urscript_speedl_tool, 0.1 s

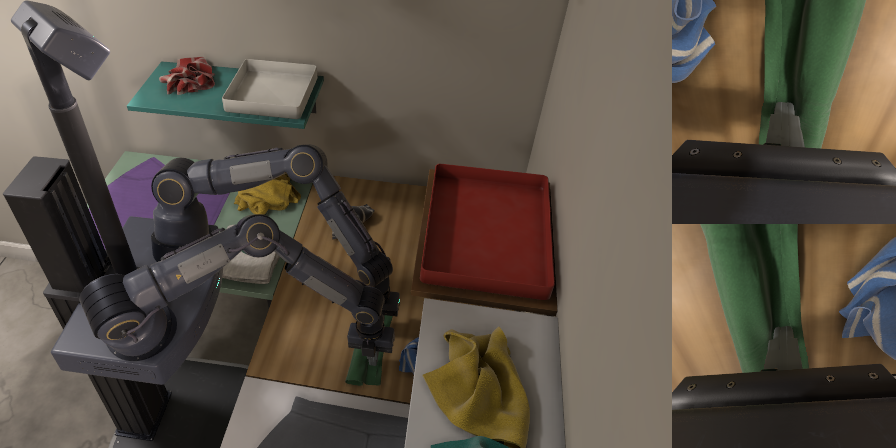R 69 1391 915, 8 100 -2, 97 -8 -22, 0. L 90 1391 1027, 8 100 -2, -97 8 22, 0. Base. Camera 2154, -1 70 72, 100 2 0

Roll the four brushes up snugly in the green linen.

speedl(in_tool([0.000, 0.000, 0.000, 0.00, 0.00, 0.00]), a=5) # right
rq_move(255) # right
speedl(in_tool([0.002, -0.004, 0.002, 0.02, -0.04, 0.00]), a=5) # left
rq_move(255) # left
set_base([0.000, 0.000, 0.00])
